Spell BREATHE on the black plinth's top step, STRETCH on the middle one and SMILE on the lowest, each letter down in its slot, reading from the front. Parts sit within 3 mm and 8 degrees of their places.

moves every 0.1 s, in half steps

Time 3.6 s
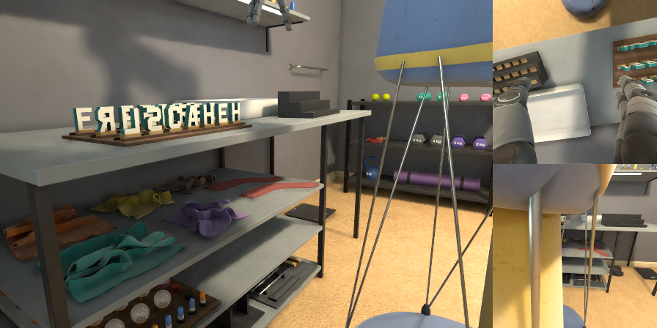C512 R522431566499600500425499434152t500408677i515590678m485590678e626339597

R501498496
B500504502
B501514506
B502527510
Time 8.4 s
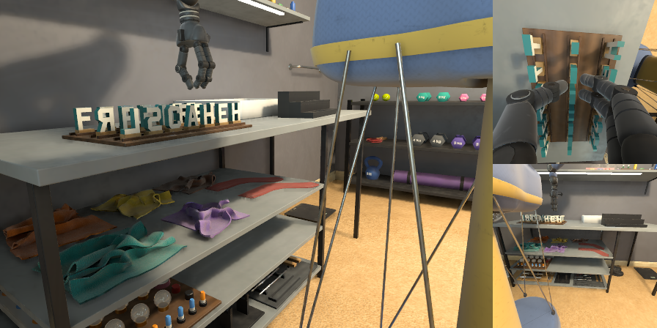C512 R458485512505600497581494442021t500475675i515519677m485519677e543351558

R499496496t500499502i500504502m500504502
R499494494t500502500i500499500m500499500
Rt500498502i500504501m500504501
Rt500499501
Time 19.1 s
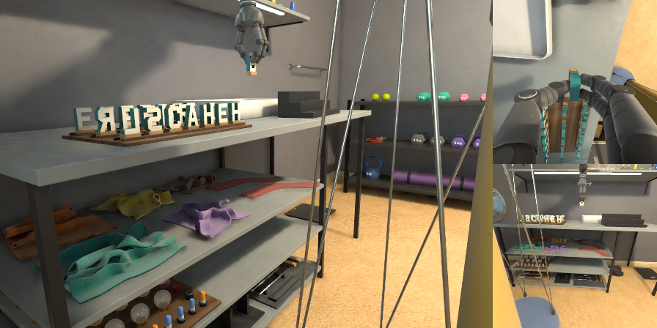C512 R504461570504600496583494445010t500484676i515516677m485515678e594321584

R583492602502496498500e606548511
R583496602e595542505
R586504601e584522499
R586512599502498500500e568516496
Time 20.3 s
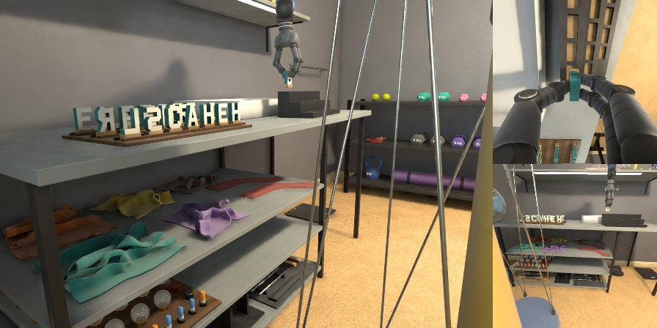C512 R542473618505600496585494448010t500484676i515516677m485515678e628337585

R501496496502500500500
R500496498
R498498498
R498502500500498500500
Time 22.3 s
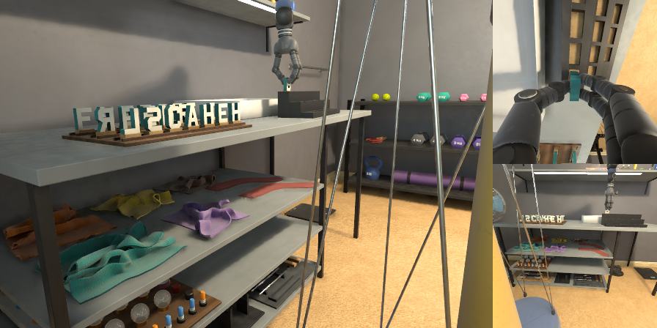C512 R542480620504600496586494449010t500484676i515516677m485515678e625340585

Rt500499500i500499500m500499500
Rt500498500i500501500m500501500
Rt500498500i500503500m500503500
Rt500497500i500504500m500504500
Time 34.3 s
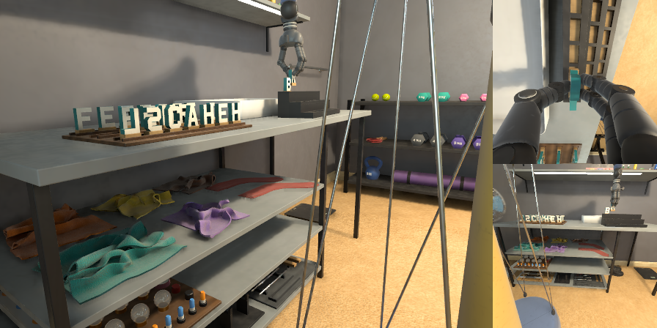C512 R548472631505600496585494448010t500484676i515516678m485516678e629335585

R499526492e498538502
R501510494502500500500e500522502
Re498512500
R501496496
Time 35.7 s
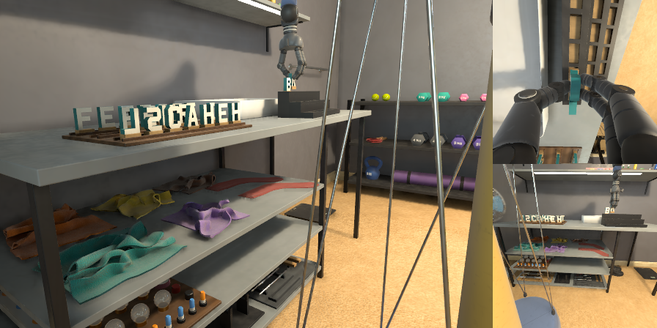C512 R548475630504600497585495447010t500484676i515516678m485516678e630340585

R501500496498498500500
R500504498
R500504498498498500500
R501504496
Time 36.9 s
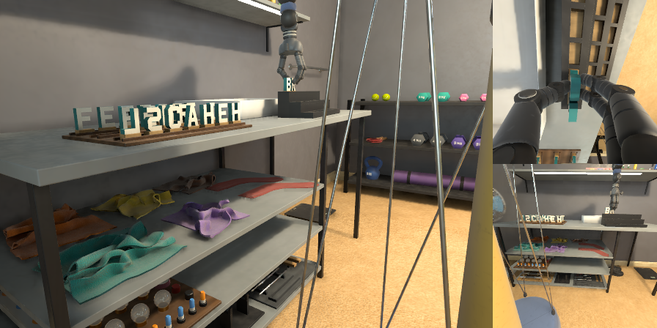C512 R548480630505600496586494449010t500484676i515516678m485516678e627342585

hold
hold
Rt500506498i500495498m500495498
Rt500501500i500499500m500499500
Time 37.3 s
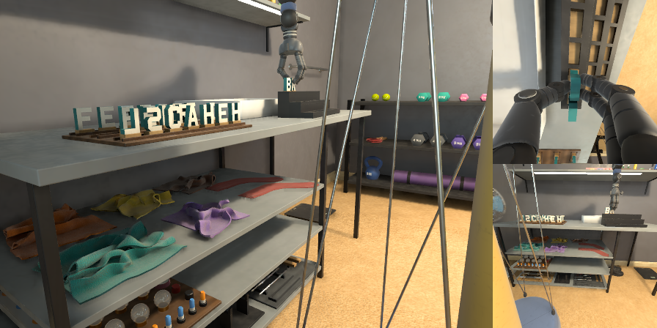C512 R548480630505600496586494449010t500483676i515516678m485516678e628342585

Rt500499500i500501500m500501500
Rt500498500i500503500m500503500
Rt500497500i500504500m500504500
Rt500495500i500505500m500505500
Ri500503500
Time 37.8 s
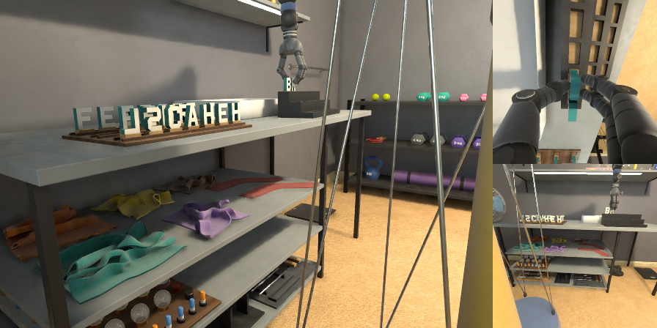C512 R548480630505600496586494449019t500479677i515520678m485520678e628342585

Ri500502500
hold
hold
R501488496
R501470496
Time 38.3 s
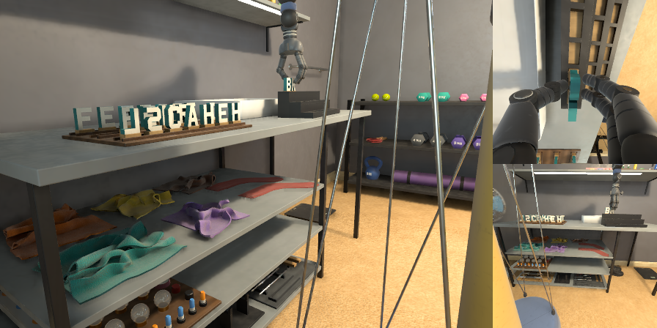C512 R548479630505600496586494449023t500477677i515522678m485522678e628342585

R497450495
R490434488
R480434474
R461446456e479476502
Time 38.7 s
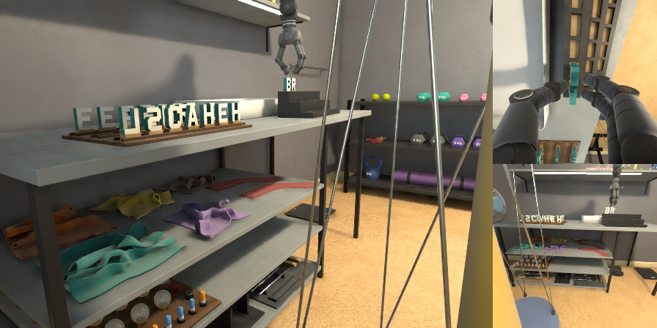C512 R546467628504600496586494449023t500477677i515522678m485522678e631337584

R440466436
R419480418
R411494407498502498500
R409500405e433502508
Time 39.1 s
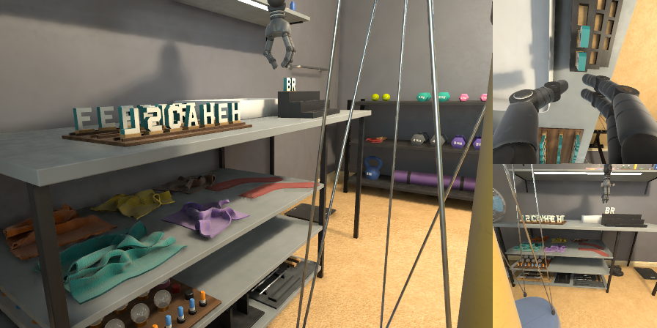C512 R531463612505600496585493448023t500477677i515522678m485522678e622335586

R409504405500502500500e428504507
R408506402e428506505
R410508403500502502500e420512504
R411510405e419516500
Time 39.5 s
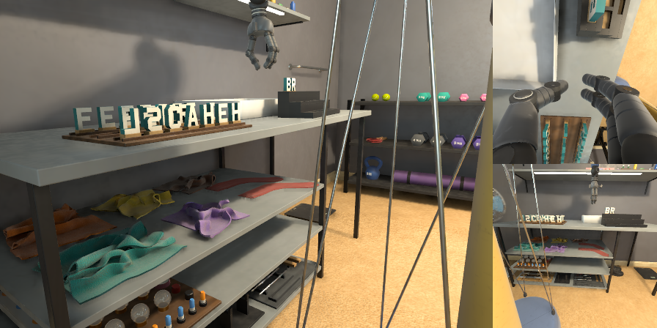C512 R511465591505600496585493447023t500477677i515522678m485522678e606336586

R407510406500502502500e413510499
R410518403
R407510406500502502500
R412518403
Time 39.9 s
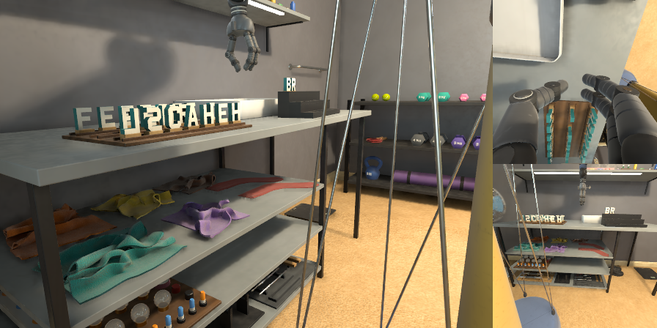C512 R492469571505600496584494446023t500477677i515522678m485522678e585338585

R411516405500502500500e400522482
R409518405e394522477
R409520405500502502500e399524474
R409520407502502502500
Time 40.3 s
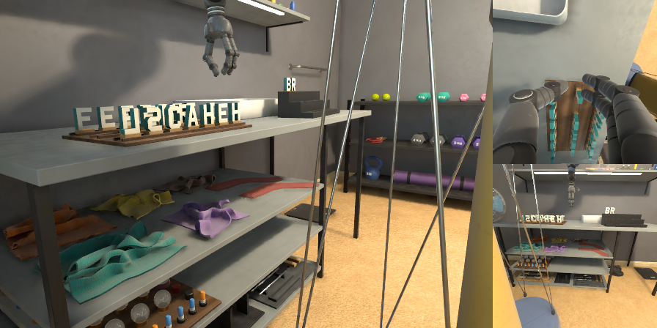C512 R472473550505600496583493445023t500477677i515522678m485522678e563343579

R411522407
R413524405500502502500
R409522405500502502500e397528451
R411524407
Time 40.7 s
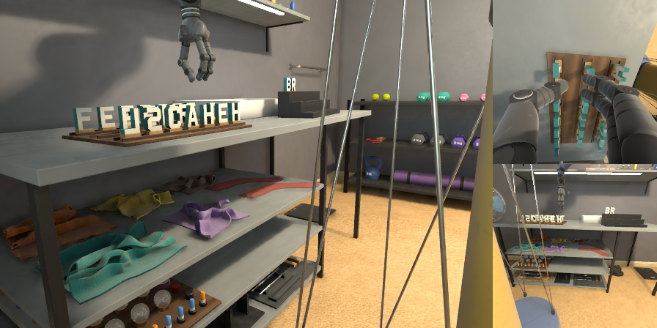C512 R453479530505600496582494444023t500477677i515522678m485522678e540349570

R409522405502502502500
R411522405
R411520405
R409516405502502502500e402524422
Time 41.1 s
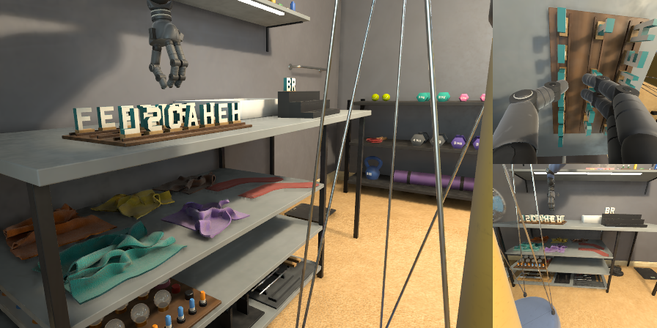C512 R434484510505600496582494443023t500477677i515522678m485522678e519355555

R409512405
R409504405
R409502405
R413502409502502502500
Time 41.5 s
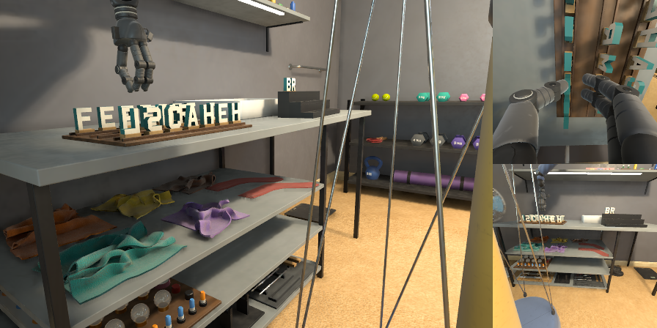C512 R415486489505600497581494442023t500477677i515522678m485522678e500359536

R425508420
R442520437
R463526459
R483526479
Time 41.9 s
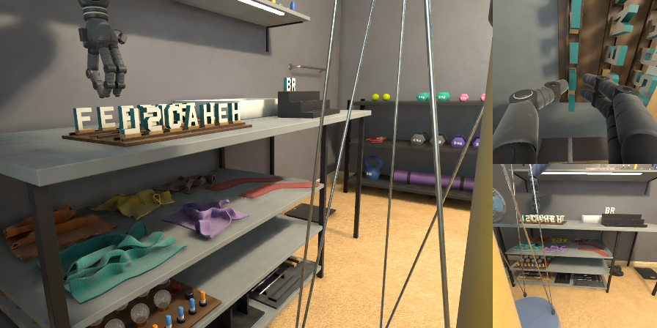C512 R402490475505600497581494441023t500477677i515522678m485522678e489364520

R497520493
R502510498
hold
R500496498500500500500
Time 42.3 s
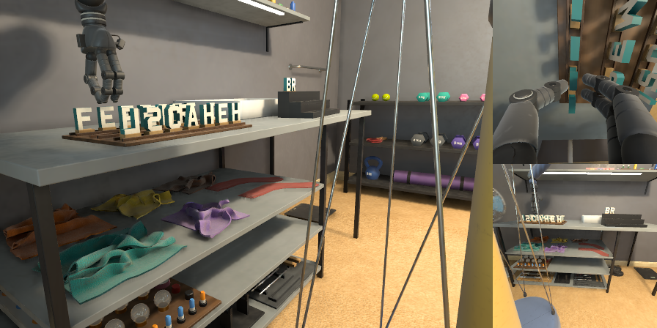C512 R401494474504600497581495441023t500477677i515522678m485522678e489366518

hold
hold
R498504498
R496510497
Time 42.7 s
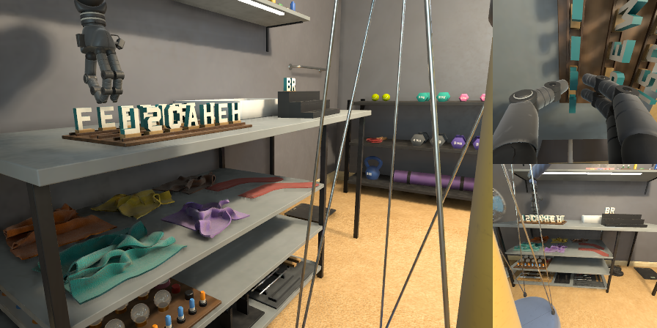C512 R401494475504600497581495441023t500477677i515522678m485522678e488366518

R498518498
R500522498
R501522496
R501518496
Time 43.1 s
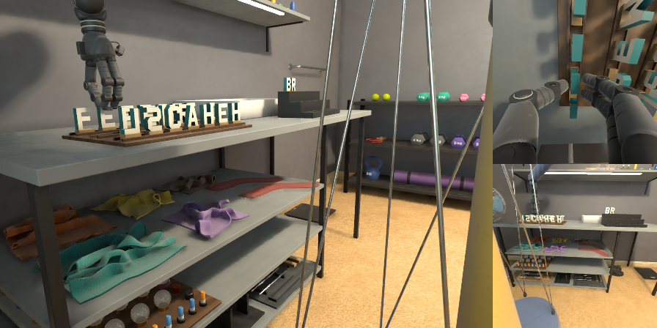C512 R400499474505600497581494441023t500477677i515522678m485522678e488369516

R502510498
hold
hold
hold
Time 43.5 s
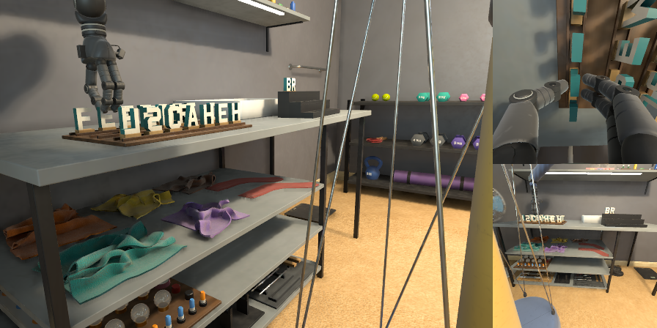C512 R400500475504600497581495441023t500477677i515522678m485522678e488370516

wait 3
R502498498
hold
hold
R500498498
Rt500504500i500496500m500495500
Rt500505500
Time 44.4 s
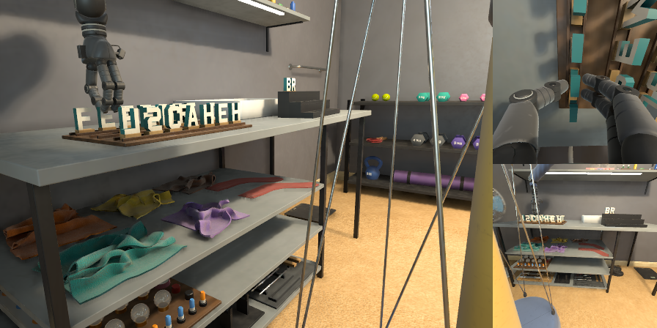C512 R401500475504600497581495441022t500477677i515522678m485522678e488370516

Rt500505500i500495500m500495500
Rt500505500i500495500m500494500
Rt500502500i500495500m500494500
Rt500502499i500499499m500498499
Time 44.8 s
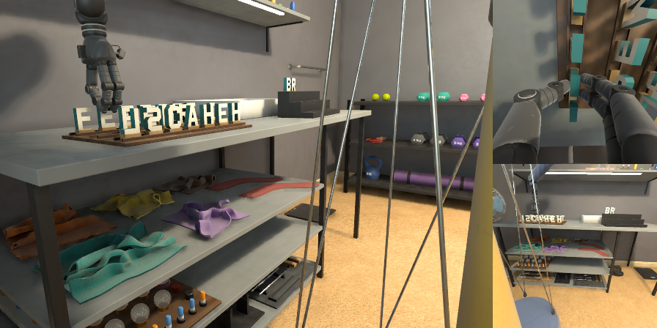C512 R401500475504600497581495441013t500481677i515517678m485516679e488370516

Rt500507497i500496498m500496497
Rt500512495i500494497m500493496
R500496498t500512495i500492497m500492497
R502484498m500491497e496490499
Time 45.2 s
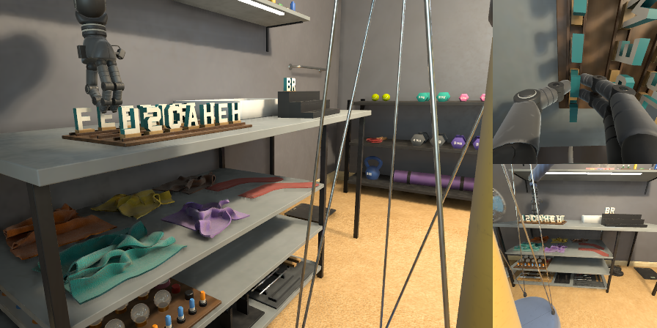C512 R400500475504600497581495441011t500483676i515517678m485516678e488370516

R504470499e495480503
R509444497i500492497
R519422497
R539410499e515422539
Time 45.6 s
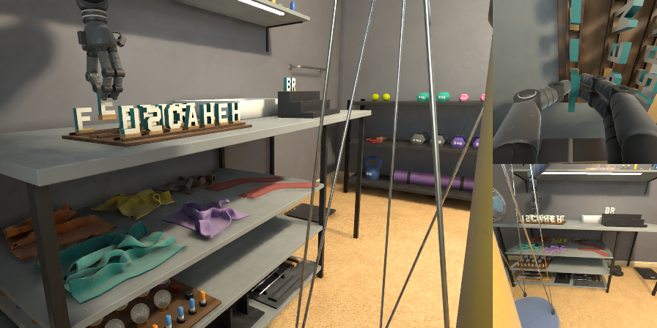C512 R402489475504600497581495441011t500483676i515517678m485516678e490362521

R565414501e529416554
R590428508e550440572
R611454514e563472580
R622474524e571482582
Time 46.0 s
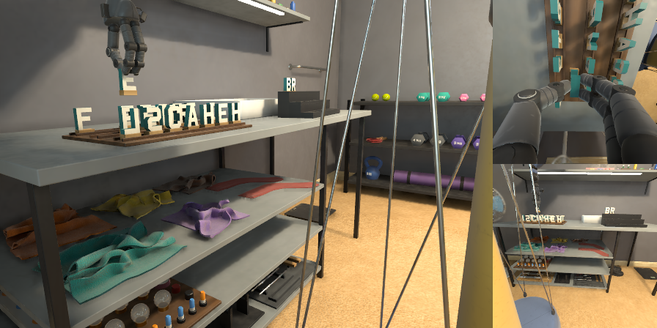C512 R420475477503600498581496441011t500483676i515517678m485516678e500348537

R627488531
R626500543498498498500
R621508552
R610506568
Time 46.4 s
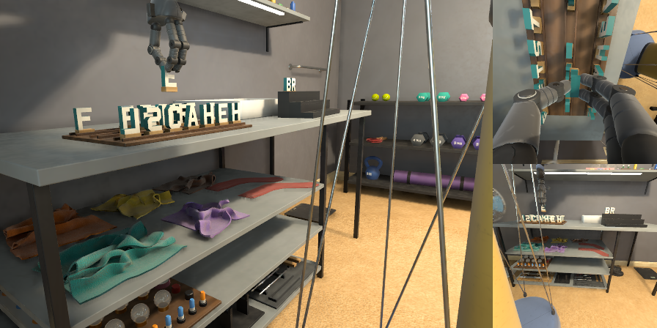C512 R447474487503600498581496442011t500483676i515517678m485516678e518346555

R599502583499498496500e598490568
R586498597e596484564
R579494606e603484561
R568486610e602480553
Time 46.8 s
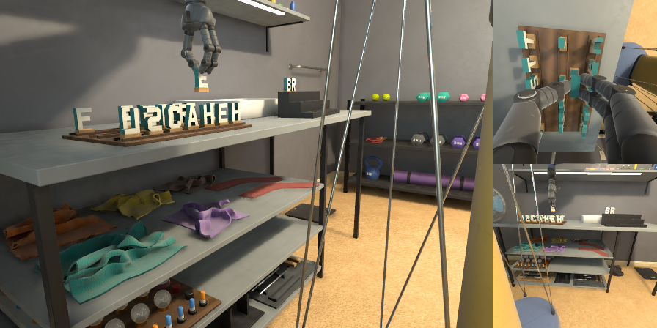C512 R465474508504600497582495443011t500483676i515517678m485516678e540343570

R563486613500498498500e601484547
R558482616e598482540
R556478616e599480536
R557476614e594478529
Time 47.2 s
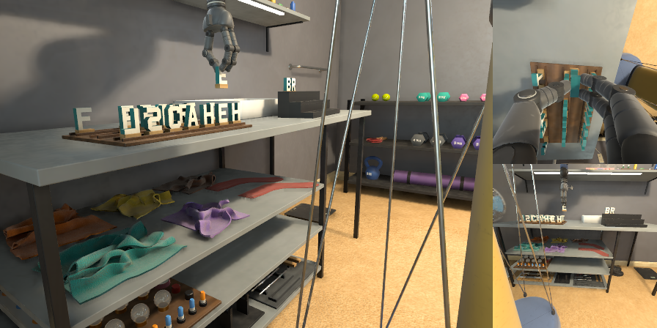C512 R478470534504600497582495444011t500483676i515517678m485516678e562338579

R559476612500498498500e591478524
R560470610e590480520
R562470609e587482516
R564470607e587484514
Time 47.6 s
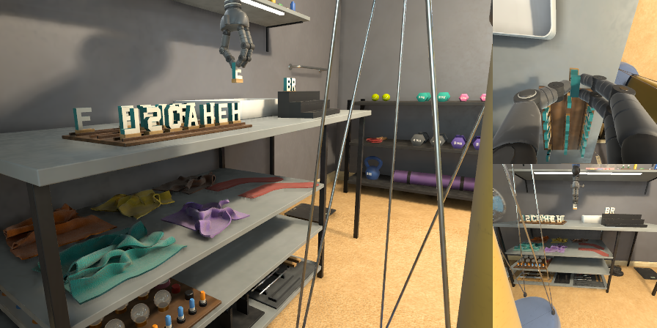C512 R491465559504600496583494444011t500483676i515517678m485516678e582334584

R568468606502498500500e588482510
R571466604e582480505
R574468599
R573464601
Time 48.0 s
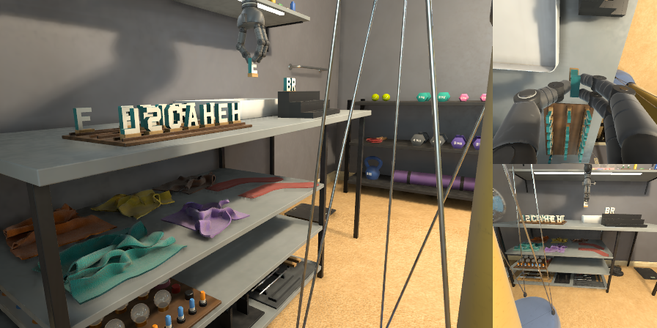C512 R505459582504600497583495445011t500483676i515517678m485516678e602330586

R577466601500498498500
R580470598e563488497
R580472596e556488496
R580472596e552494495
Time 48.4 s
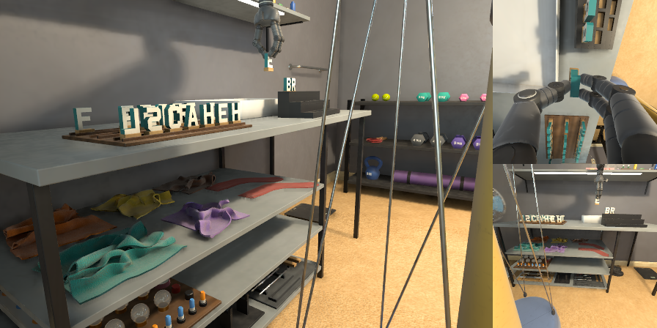C512 R522453605504600496584495446011t500483676i515517678m485516678e617327585

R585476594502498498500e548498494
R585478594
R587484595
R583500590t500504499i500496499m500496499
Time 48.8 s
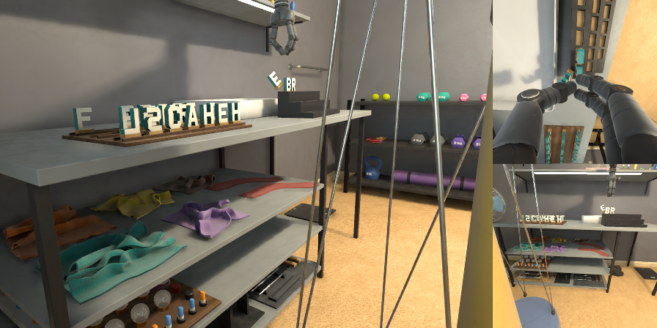C512 R540449627504600496584495447000t500492672i515510675m485508675e629327584

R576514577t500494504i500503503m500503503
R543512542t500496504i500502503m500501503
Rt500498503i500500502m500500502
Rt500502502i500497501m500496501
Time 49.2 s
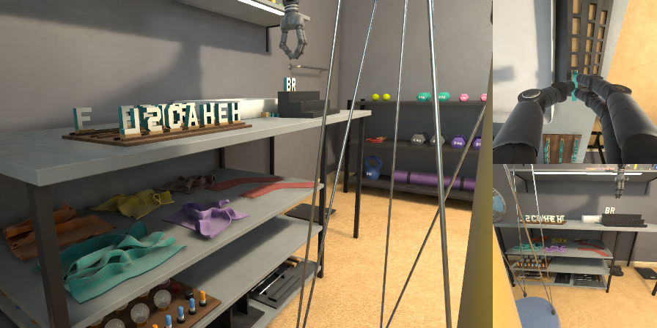C512 R550452638504600497584495447000t500489676i515511678m485510678e632329584

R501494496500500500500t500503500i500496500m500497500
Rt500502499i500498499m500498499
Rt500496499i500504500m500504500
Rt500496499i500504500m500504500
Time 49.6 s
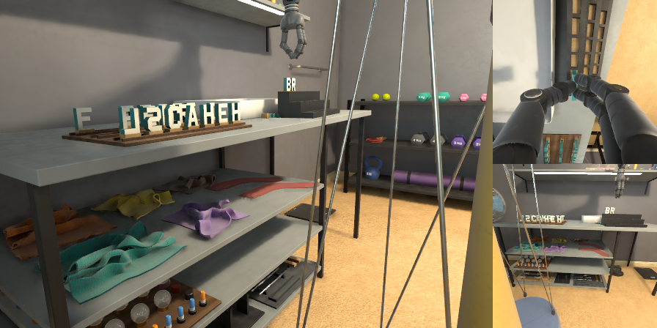C512 R551451638504600496584495447000t500491676i515509677m485508678e633329584

R499498496t500494500i500506501
Rt500492501i500506501m500504499
Rt500492501i500507501m500504499
Rt500491501i500507501m500504499
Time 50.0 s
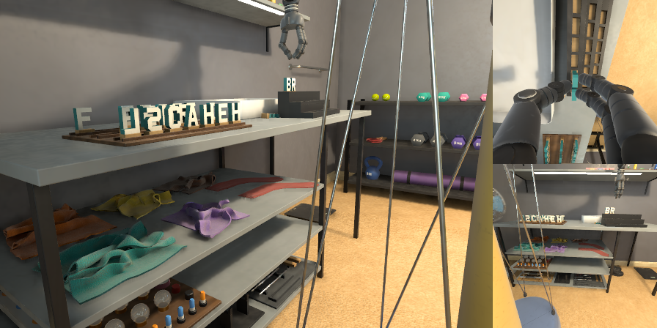C512 R550452638504600496584495447008t500483676i515515678m485512677e632329584

Rt500491501i500507501m500506500
Rt500491501i500507501m500506501
Rt500491501i500507501m500507501
Rt500491501i500507501m500507502
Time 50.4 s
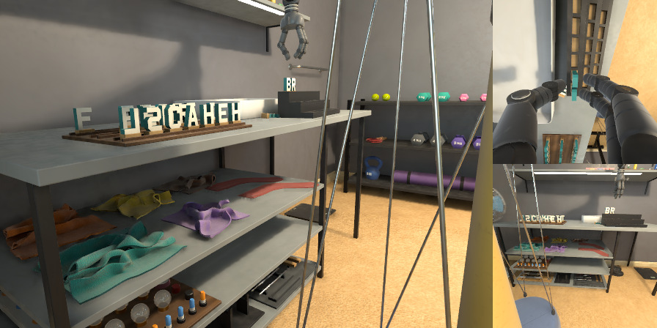C512 R550452638504600496584495447029t500471677i515525680m485519678e632329584

Rt500491500i500507500m500507501
Rt500492500i500507500m500507501
Rt500492500i500507501m500506501
Rt500491500i500507501m500506501
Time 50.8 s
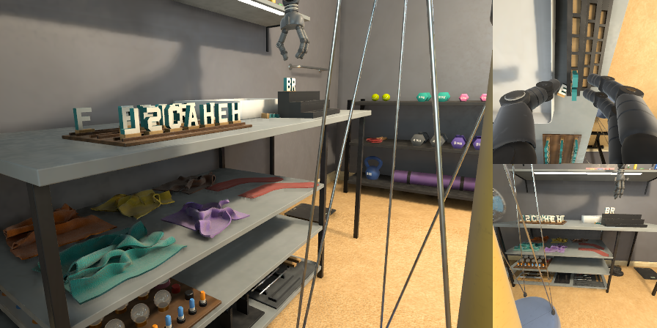C512 R550452638504600496584495447048t500460678i515533680m485527679e632329584

Rt500491499i500507500m500506500
Rt500492499i500506500m500506500
R499494496t500492499i500506500m500506500
Ri500506500m500506500
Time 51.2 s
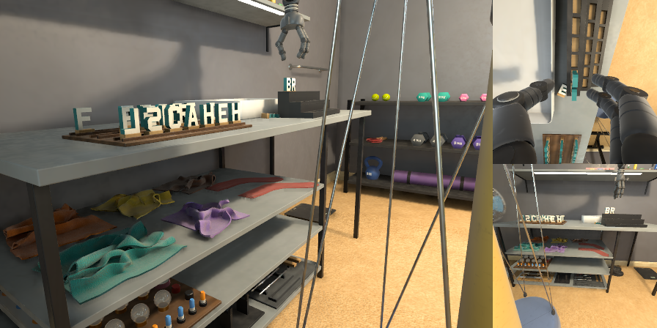C512 R550451638504600496584495447065t500450677i515541681m485534679e632329584

Ri500506500m500506500
Ri500506499m500506500
Rt500499500i500506499m500506500
R497492493i500506499m500506499
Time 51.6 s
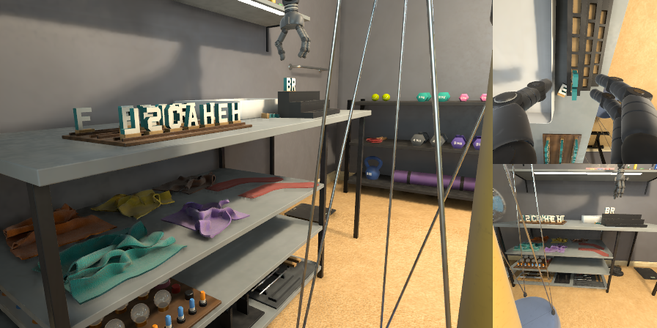C512 R550451638504600496584495447075t500447677i515548680m485541679e632329584

R490480488i500506499m500506499
R480472478500502500500i500506499m500506499
R467478468502510500500i500506499m500507500
R454498459502524498500i500507499m500506500
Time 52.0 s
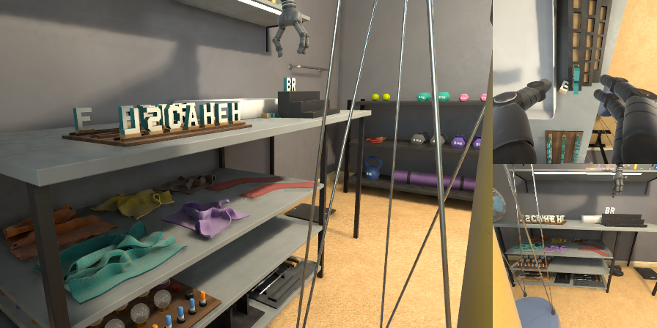C512 R546448634504600497583495444083t500446677i515555679m485549678e632328584

R446526452503546496500
R442552449505566495500e447526511
R447566456505578495500
R458570462503580494500
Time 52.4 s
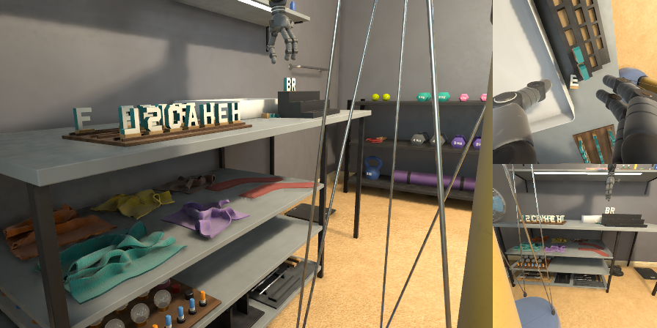C512 R534458625507600497550494413087t500446677i515560678m485552678e622332585

R466574465503582494500
R467574468501584494500
R467576470501584494500e444552506
R466580472499580494500
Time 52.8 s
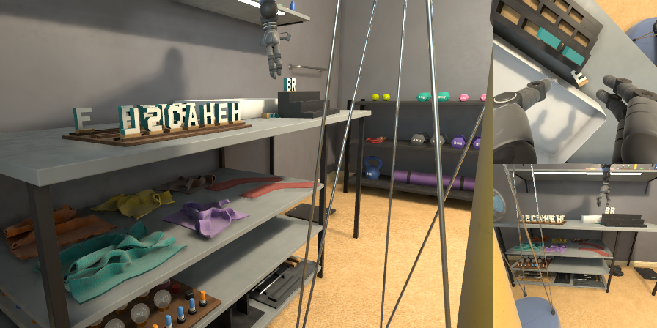C512 R527475618509599493489494401087t500446677i515560678m485552678e611343587

R468584472499576494500
R476586475499564496500
R487576483500542498500
R496558491500522500500
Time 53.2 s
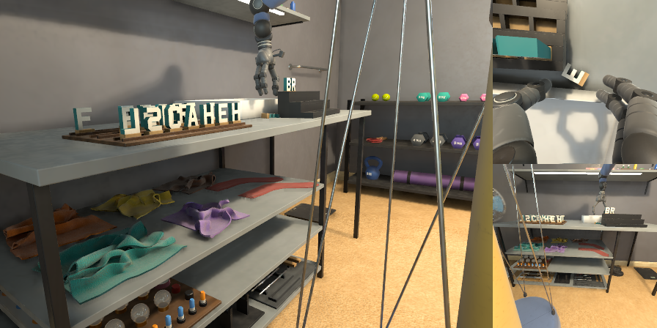C512 R522493614509599487446494416087t500446677i515560678m485552678e602356586

R499538496
R501520496
hold
hold
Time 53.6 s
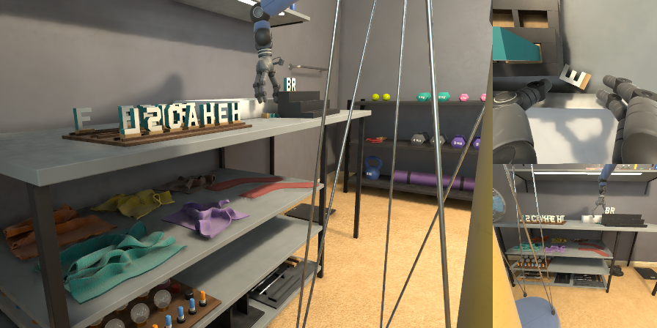C512 R522500613508599486443494418087t500446677i515560678m485552678e601360586

R498496498
hold
hold
R503512496502500500500
R505528493
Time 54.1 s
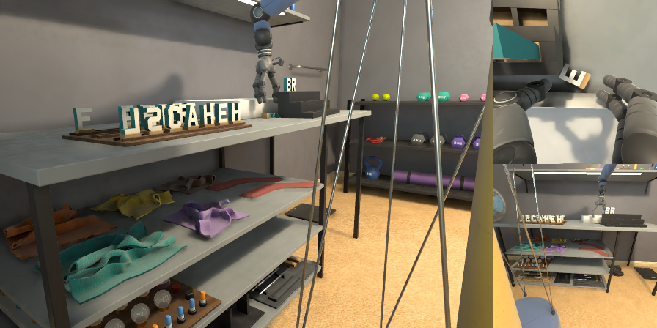C512 R521501613508599487443494418088t500446677i515560678m485552678e601361585

R508538491502500500500e486520498
R505536493
R503532492
R503530492
